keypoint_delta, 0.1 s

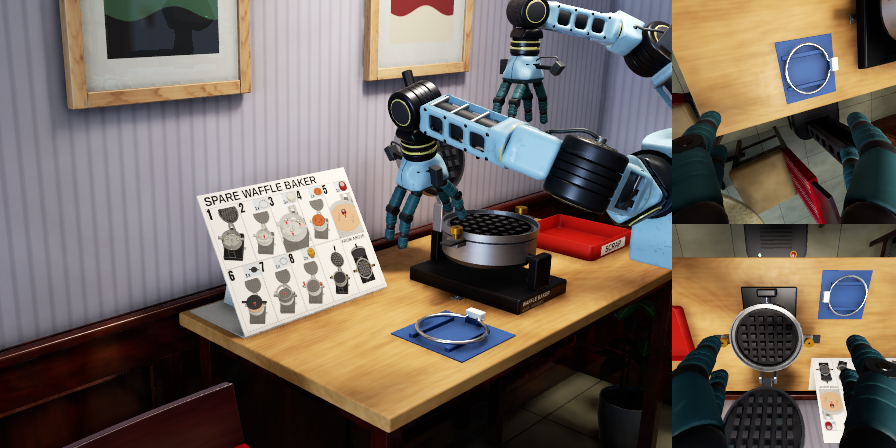R 388 252 1664, 0 100 0, -71 0 -71, 112, tips 19 -66 131, 19 66 131, -19 66 131, -19 -66 131. L 161 383 1331, 14 96 25, 82 -25 51, 112, tips 19 66 131, 19 -66 131, -19 -66 131, -19 66 131. Base. Camera 664, 0 28 96, 100 -1 0

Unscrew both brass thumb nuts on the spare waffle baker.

R500500500 L498511540546472480520497570 B500500500
